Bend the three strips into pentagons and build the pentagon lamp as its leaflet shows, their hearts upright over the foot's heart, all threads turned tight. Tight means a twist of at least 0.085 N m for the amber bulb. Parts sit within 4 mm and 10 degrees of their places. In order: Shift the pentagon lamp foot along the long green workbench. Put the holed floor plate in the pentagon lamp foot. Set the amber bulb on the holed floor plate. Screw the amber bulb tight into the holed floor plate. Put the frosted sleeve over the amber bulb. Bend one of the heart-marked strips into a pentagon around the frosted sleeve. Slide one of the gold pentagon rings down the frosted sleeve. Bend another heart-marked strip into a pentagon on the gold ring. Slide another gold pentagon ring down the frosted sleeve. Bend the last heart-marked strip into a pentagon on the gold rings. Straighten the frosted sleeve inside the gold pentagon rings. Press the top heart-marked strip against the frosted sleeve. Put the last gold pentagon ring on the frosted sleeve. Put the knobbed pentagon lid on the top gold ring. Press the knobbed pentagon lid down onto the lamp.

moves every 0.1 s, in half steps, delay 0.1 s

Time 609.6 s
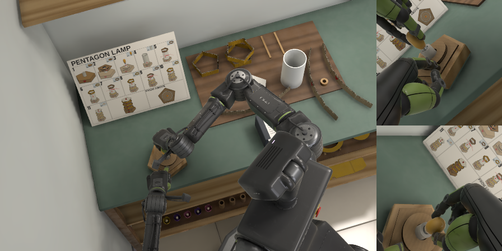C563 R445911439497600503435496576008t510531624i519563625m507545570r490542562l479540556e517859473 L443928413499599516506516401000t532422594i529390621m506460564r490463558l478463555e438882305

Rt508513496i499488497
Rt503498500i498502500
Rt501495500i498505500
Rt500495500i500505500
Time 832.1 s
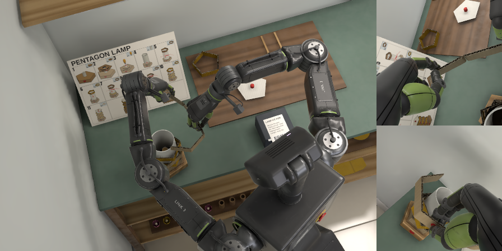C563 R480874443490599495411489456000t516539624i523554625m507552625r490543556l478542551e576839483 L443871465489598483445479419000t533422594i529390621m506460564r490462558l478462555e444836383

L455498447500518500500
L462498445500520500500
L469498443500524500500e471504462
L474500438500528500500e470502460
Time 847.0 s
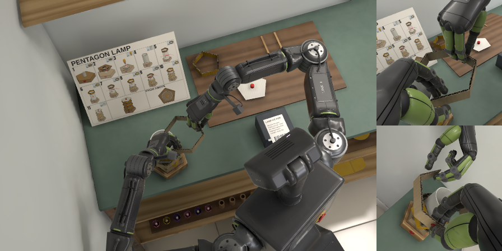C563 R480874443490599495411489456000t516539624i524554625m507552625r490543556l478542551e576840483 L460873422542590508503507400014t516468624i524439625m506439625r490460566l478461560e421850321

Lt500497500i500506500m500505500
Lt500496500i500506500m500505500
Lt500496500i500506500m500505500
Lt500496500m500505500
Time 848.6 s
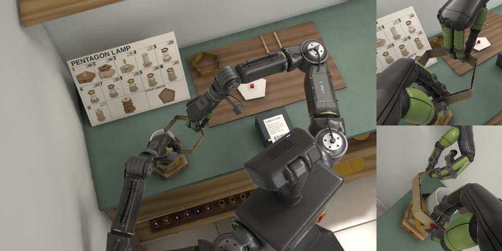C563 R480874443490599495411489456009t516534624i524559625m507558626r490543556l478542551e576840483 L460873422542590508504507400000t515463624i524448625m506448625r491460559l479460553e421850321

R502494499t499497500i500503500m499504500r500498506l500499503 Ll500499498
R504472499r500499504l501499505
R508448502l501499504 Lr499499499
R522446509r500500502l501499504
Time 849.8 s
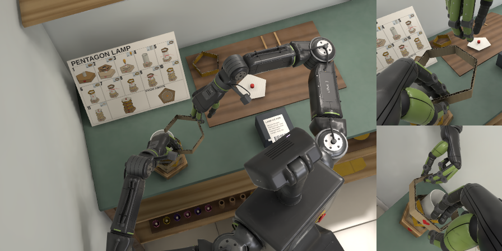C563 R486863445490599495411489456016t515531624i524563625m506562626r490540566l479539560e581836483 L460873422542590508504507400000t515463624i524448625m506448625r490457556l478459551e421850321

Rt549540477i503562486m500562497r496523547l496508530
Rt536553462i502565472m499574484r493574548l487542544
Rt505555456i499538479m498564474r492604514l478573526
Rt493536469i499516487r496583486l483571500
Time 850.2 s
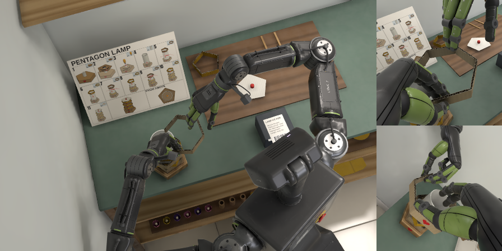C563 R486863445490599496411489456040t570576597i527631609m506630621r485583621l470559600e581836483 L460873422542590508503507400000t515463624i524448625m506448625r490457556l478459551e421850321

Rt493514487i500506494m499508493r500530486l493538489
Rt498500501i501501500m499492506r501503497l499511492
Rt496492511i502491508m500444521r501476514l500496503
Rt487486517i502477518m500402496r504425509l508459512
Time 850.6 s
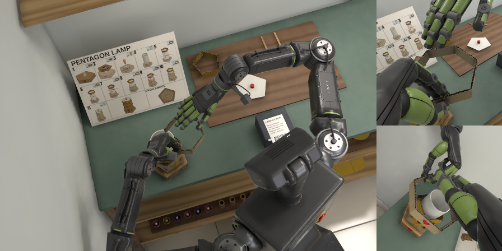C563 R486863445490599495411489456022t561599579i527638603m505633618r483634607l458614593e581836483 L460873422542590508504507400000t515463624i524448625m506448625r490457556l478459551e421850321

Rt477482516i502479515m501405455r507402472l518426490
Rt478485509i501480511m502446441r506427445l518431460
Rt484493502r503471449l516466450
Ri500493503l506495471
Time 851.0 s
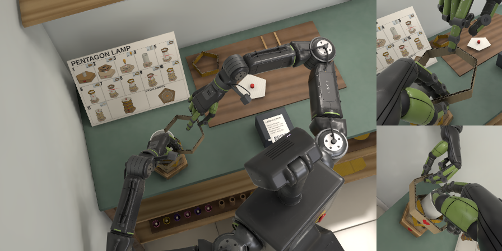C563 R486863445490599495411489456000t537582594i529614620m506540574r490537574l478537574e581836483 L460873422542590508504507400000t515463624i524448625m506448625r490457556l478459551e421850321

Rt498498500m500500494r500500494
R496498505t500497501r500501495l500500497 L494498498500502500500
R472490531501500498500t500497501r500502497l500500498 L462500503500512500500
R445486559501498496500r500500498e451490498 L424506509502524499500
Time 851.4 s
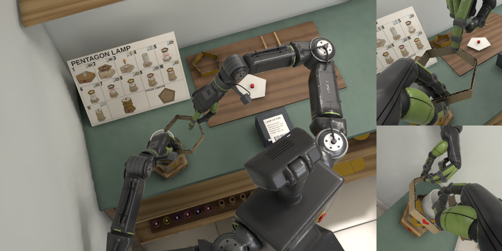C563 R485863447490599496411489456000t533579594i529610621m506540565r490537561l478537556e579836483 L458873422543590507502507400000t515463624i524448625m506448625r490457556l478459551e421851322

R430498575502498494500r500500499 L404514513503530497500
R427512578504498495500r500500499l500501499 L400522512502530499500
R433530578503498497500 L420534510502528499500
R441544574503500497500 L450540506502522499500
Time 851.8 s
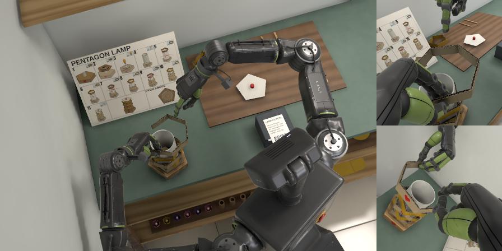C563 R468865465494600496411493454000t533578595i529610621m506540565r490538559l478538554e564837482 L436879425546589498478509403000t515462624i524448625m506448625r490457556l478459551e422856330

R451564567506500495500e443524487 L479526502502512501500
R463580554506498495500e451528488
R485594529503498497500e476542495
R507600504503500497500e499548502 L502498499499500502500m499505498
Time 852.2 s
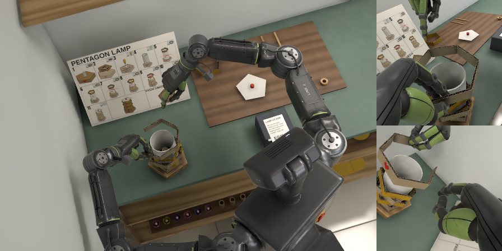C563 R459879476498600498412497453000t533578595i529610621m506540565r490538559l478538554e554844480 L433882425546589496473510404000t515462624i524448625m506448625r490457556l478459551e422857333

R525584486505500497500e523536507
R531562474
R521528479
hold
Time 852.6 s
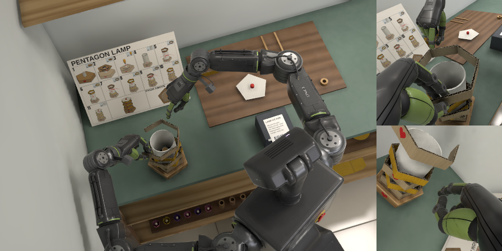C563 R464896473500600500412500453000t533578595i529610621m506540565r490538559l478538554e559850481 L433882425545589496473509404000t515462624i524448625m506448625r490457556l478459551e422857333

R502500499
hold
hold
L501500498502498501500
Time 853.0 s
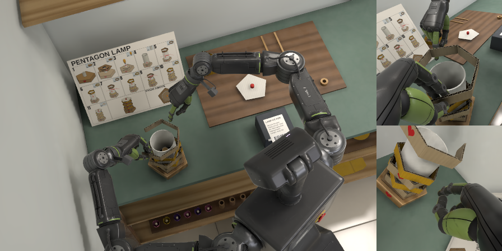C563 R464897473500600500412500453000t533578595i529610621m506540565r490538559l478538554e559850481 L433882425545589496473509404000t515462624i524448625m506448625r490457556l478459551e422857333

L501504498501496502500
L501518498
L502534501
L501544502
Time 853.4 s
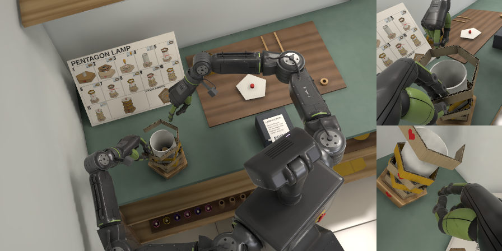C563 R464896473500600500412500453000t533578595i529610621m506540565r490538559l478538554e559850481 L433885425544590497474510404000t515462624i524448625m506448625r490457556l478459551e422859332

L500544506
R501496496501498498500 L500530513
R500494494 L499514518
R500492494 L498504520
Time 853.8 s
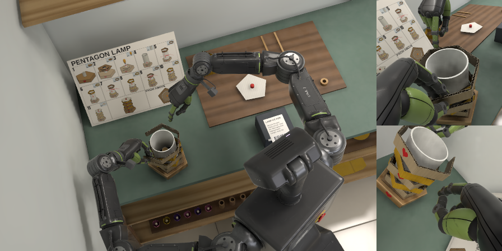C563 R464896473500600500412500452000t533578595i529610621m506540565r490538559l478538554e559850481 L432894427544590497474510404000t515462624i524448625m506448625r490457556l478459551e423862334

R498494491 L499502518
R490494485 L501500511e500492515
R482496478 Le500496508
R478498477
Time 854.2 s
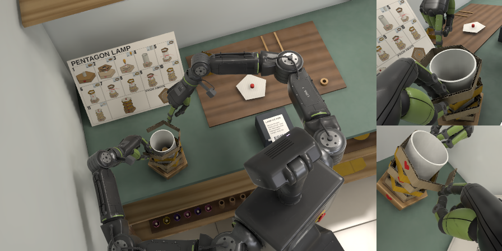C563 R462895470500600500412500452000t533578595i529610621m506540565r490538559l478538554e556849480 L432894431544590497474510404000t515462624i524448625m506448625r490457556l478459551e423862337

R478498477
R478498475
R480498475 L502498501
R488498478
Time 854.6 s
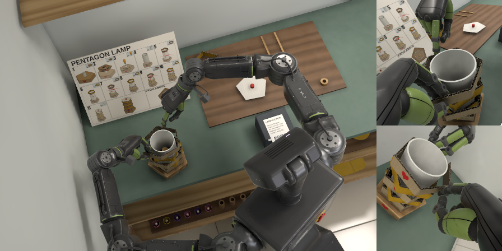C563 R457896465501600500412501452000t533578595i529610621m506540565r490538559l478538554e551849479 L432894430544590497474510404000t515462624i524448625m506448625r490457556l478459551e423862337

R496498484
R501502490 L502502499
R501506496 L502506499
R502508499 L502508499
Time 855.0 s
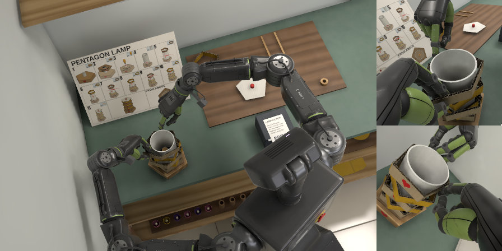C563 R455896462501600500412501452000t533578595i529610621m506540565r490538559l478538554e550850478 L432895431544590497474510404000t515462624i524448625m506448625r490457556l478459551e423862337

R502508499 L502508501
Lt501487496
hold
hold
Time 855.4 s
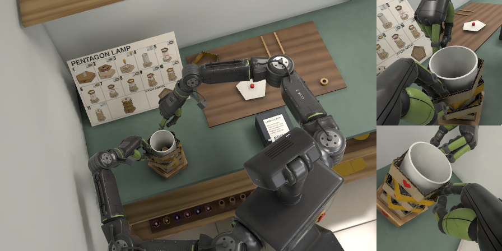C563 R455898462501600500412501452000t533578595i529610621m506540565r490538559l478538554e550850478 L432897431544590497474510404000t515463624i524448625m506448625r490457556l478459551e423863337

hold
hold
R504496499
hold
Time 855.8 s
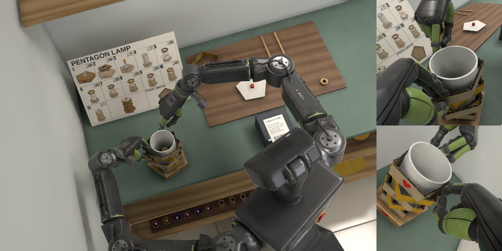C563 R455898462501600500412501452000t533578595i529610621m506540565r490538559l478538554e551850478 L432897431544590497474510404000t515462624i524448625m506447625r490457556l478459551e423863337

hold
hold
Lt501493498i499504499m500503499
L503498497t500501500i500501500m500501500
Lt500502500i500498500m500498500
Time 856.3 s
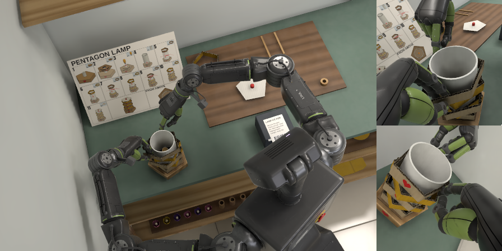C563 R456898462501600500412501452000t533578595i529610621m506540565r490538559l478538554e551850478 L432897431544590497474510404000t515463624i524448626m506447625r490457556l478459551e423863337

Lt500504500i500496500m500496500
Li500495500
Li500496500m500496500
Lt500499500i500496500r500501502l500501502
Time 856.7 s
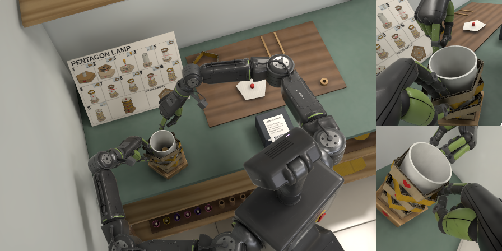C563 R456898462501600500412501452000t533578595i529610621m506540565r490538559l478538554e551850478 L432897430544590497474510404008t514467624i524444626m506443625r490457556l478459551e423863337

hold
Lm500499500
hold
L501482498
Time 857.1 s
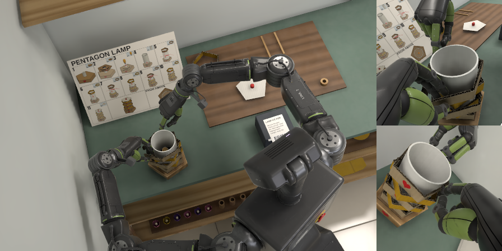C563 R456898462501600500412501452000t533578595i529609621m506540565r490538559l478538554e551850478 L432897430544590497474510404009t514466624i524441625m506441625r490458558l478460553e423863337

L501456498
L499446489t500512500i500488500m500488500r500500502l501501502
L493456473500498500500t500524500i499482500m500480500r500500504l501502503
R502498513 L487470473499488498500t500525500i500476500m500476500l501502503e494482471
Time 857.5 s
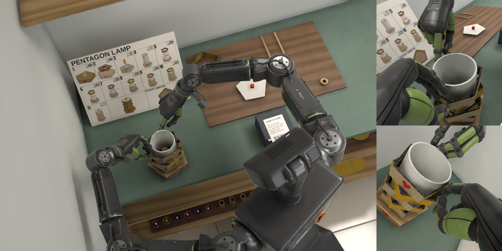C563 R456898462501600500412501452000t533578595i529609621m506540565r490538559l478538554e551850478 L431889429544590497474510404020t514471624i524436626m506435625r490458559l478460554e422860335

R502498536 L487480496495476494500i500483500m500483500r500500503l501501503
R513498539498502501500 L487486515492466491500l500500502
R537498523e534496512 L489492524493464489500r500500502
R556498502 L489498522493464489500t501501500l500500501
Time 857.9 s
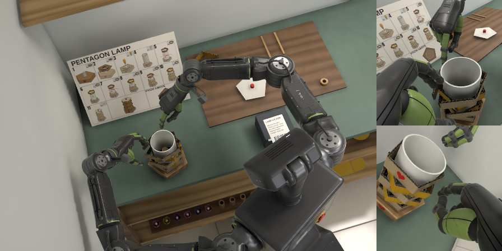C563 R459898469500600499412500453000t533578595i529609621m506540565r490538559l478538554e554851480 L427885430550587504498506400062t514492624i524415626m506415625r490458563l479462558e422857331

R560496487 L492504519495464490500i500499500r500500502l500500501
R560498474 L494514513495462490500r500501501l500500501
R554498466 L496524505495462488500r500501501l500499501
R545498459 L499520502498472491500r500501501
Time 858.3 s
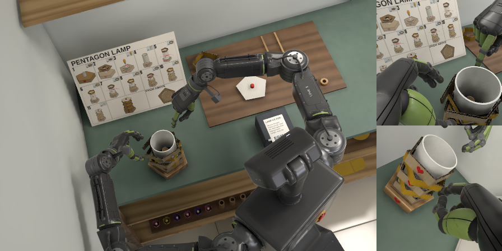C563 R470897465500600500412499453000t533578595i529609621m506540565r490538559l478538554e567850483 L426887433553583513522501403063t515492624i524414626m506414625r490458564l478462559e422858328

R539498451
R522498452 Lr500501501
R501498463e492490500 L502498499500500500500
R490498478
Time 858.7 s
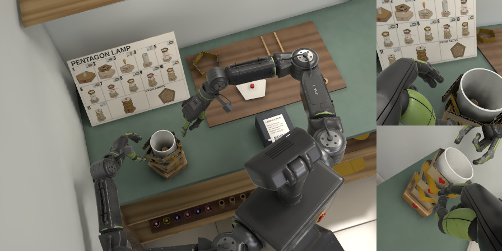C563 R476897455500600499412499453000t533578595i529609621m506540565r490538559l478538554e570849483 L426889433554582518531500405063t515492624i524414626m506414625r490460566l478461559e422858327

R493498489
hold
hold
hold
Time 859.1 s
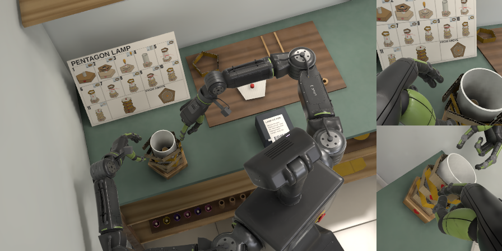C563 R475897453500600499412500453000t533578595i529609621m506540565r490538559l478538554e569848483 L425889433555582518531500405063t515492624i524414626m506414625r490460566l478461559e422858327

hold
L512478503496500513500t500506500i500494500m500494500
L523460507493502525500t500517500i500483500m500482500
L538456511490504533500t500519499i500484499m500480500e496450522
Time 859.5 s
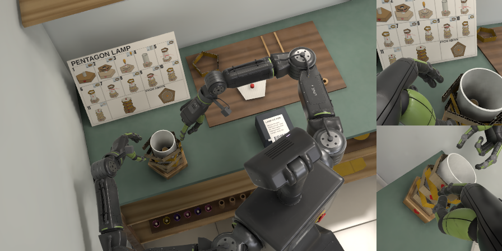C563 R474898453500600499412500453000t533578595i529609621m506540565r490538559l478538554e569849483 L427886434549586516531500405069t515495624i524411626m506411626r490460566l478461559e421854328

L550462515488504534500
L558470517489504536500i500496499
L561480518490506535500
L561492518490506535500i500494498
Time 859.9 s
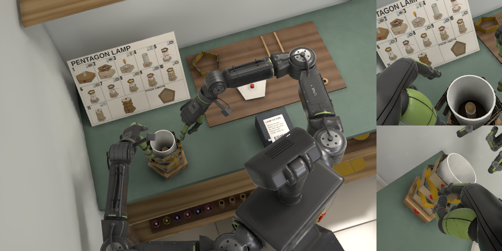C563 R475898454500600499412500453000t533578595i529609621m506540565r490538559l478538554e569848483 L436880437526596508528500404096t515512623i524399626m506394625r490460566l478461559e421845335

L556504516490504533500
L540514512492502527500
L527520506493502523500
L512514501498502514500
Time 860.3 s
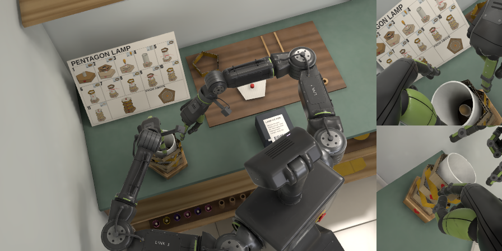C563 R475898454500600499412500453000t533578595i529609621m506540565r490538559l478538554e569848483 L446883440501600500526500403096t515512623i523396625m506394625r490460566l478461559e423841344

L505504497
L501500496
hold
L501502498e501494502
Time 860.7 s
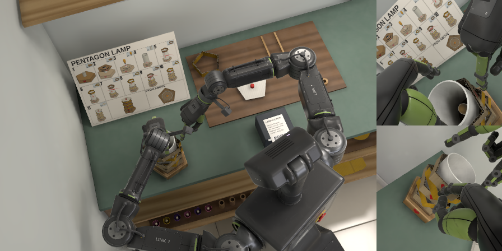C563 R475897454500600499412500453000t533578595i529609621m506540565r490538559l478538554e569848483 L446883440499600501525501403096t515512623i523396625m506394625r490460566l478461559e423841345

L501518498498502499500
L501532496t500495501i500505500m500506500
L501534496t500489501i500511500m500512500
L501524498t500487501m500512500
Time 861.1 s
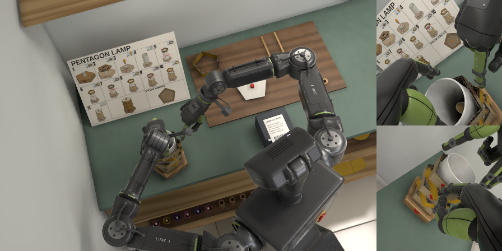C563 R475897454500600499412500453000t533578595i529609621m506540565r490538559l478538554e569848483 L446889440500600499524500403096t515509624i523400626m506397625r490460566l478461559e423843344

L502512499t500494500i500506499m500505500
Lt500501500i500494499
Lt500495501i500500501m500502500
Lt500490501i500503501m500505500r500500497l500500498
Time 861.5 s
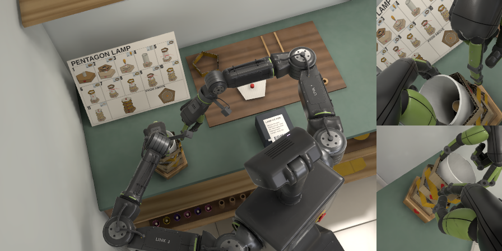C563 R475897454500600499412500453000t533578595i529609621m506540565r490538559l478538554e569848483 L446891440500600500524500403085t515503624i523403625m506403625r490460566l478461559e423844345

Lt500487501i500507501m500506500l501500497
Lt500489501r500500497
Lm500507500r500500497l501499497
Lr500500497
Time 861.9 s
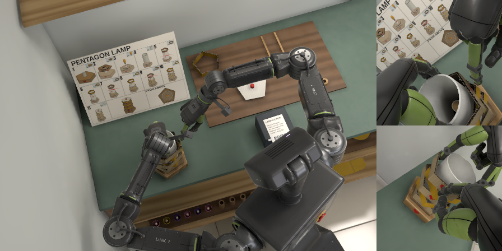C563 R475897454500600499412500453000t533578595i529609621m506540565r490538559l478538554e569848483 L446891440500600500524500403081t515501624i524405626m506404625r490460562l479461556e423844345

Lr500500497l500500498
Lr500500497l500500498
hold
Lr500499497l500499498
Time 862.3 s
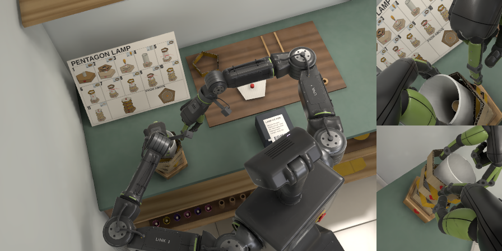C563 R475897454500600499412500453000t533578595i529609621m506540565r490538559l478538554e569848483 L446891440500600500524500403081t515501624i524405626m506404625r491460559l479460554e423844345

hold
hold
L500498500r499499499l500499499
L498498501
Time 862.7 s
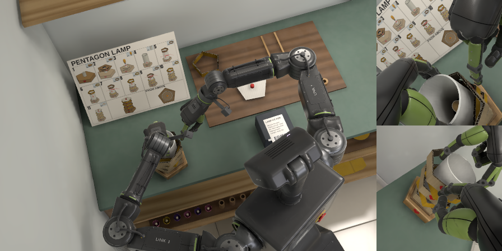C563 R475897454500600499412500453000t533578595i529609621m506540565r490538559l478538554e569848483 L446891440500600500524500403081t515501624i524405626m506404625r490459557l478459552e423844345

hold
L499498502r500498499
L499498502
L499498502
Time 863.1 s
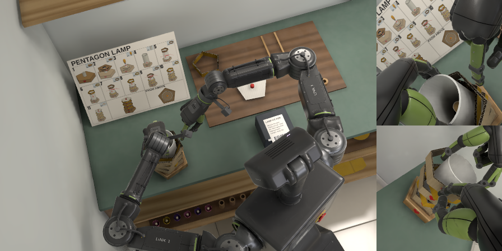C563 R475897454500600499412500453000t533578595i529609621m506540565r490538559l478538554e569848483 L446891441500600500524500403081t515501624i524405626m506404625r490457556l478458551e423844345

hold
hold
R506498487502500501500
R511500476
